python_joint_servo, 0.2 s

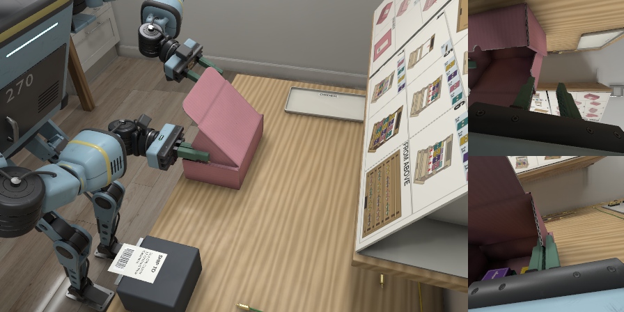R joints 96 22 -104 107 -23 -88 104, 591 -47 87, 100 4 -4, 4 -100 1, 2. L joints 115 57 -109 138 -1 -70 81, 525 186 139, 93 -18 -31, 26 93 26, 40. Torso joints 414. Base. Camera 879 -624 682, -26 68 -69, 95 32 -3
right.servo_j([1.678, 0.389, -1.818, 1.876, -0.404, -1.533, 1.807])
right.gripper.move(0.002)
left.servo_j([1.998, 0.989, -1.907, 2.408, -0.017, -1.215, 1.419])
left.gripper.move(0.040)
torso.move(0.414)
base.move(0.000, 0.000, 0.000)

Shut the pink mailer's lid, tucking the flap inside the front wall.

right.servo_j([1.678, 0.391, -1.816, 1.878, -0.401, -1.529, 1.811])
right.gripper.move(0.000)
left.servo_j([2.239, 1.036, -1.955, 2.392, 0.366, -1.034, 1.129])
left.gripper.move(0.044)
